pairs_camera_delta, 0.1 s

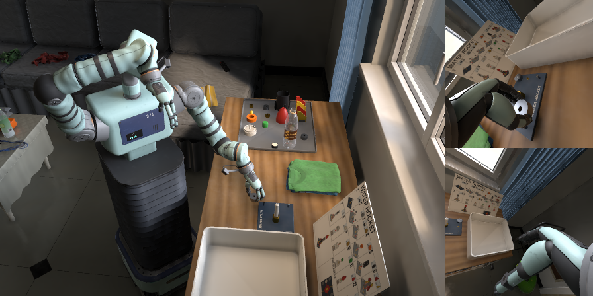R -171 -97 1186, 2 77 63, 54 52 -66, 81, tips 13 -10 103, 18 89 104, 3 90 105. L 126 198 1550, 2 77 64, -74 -42 53, 27, tips 13 -20 104, 18 -59 105, 3 -60 105. Base. Camera 1242, -2 -77 -63

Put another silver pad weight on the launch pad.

R: position x=+0 y=+0 z=+0 | L: position x=+1 y=+46 z=-38 rotation rx=-0.5 ry=-1.6 rz=-1.2 grip=-15 thumb thumb_x=+1 thumb_y=-15 thumb_z=-4 index index_x=-1 index_y=+9 index_z=-2 middle middle_x=+1 middle_y=+5 middle_z=-2 | base forward=+0 left=+0 turn_left=+0.0
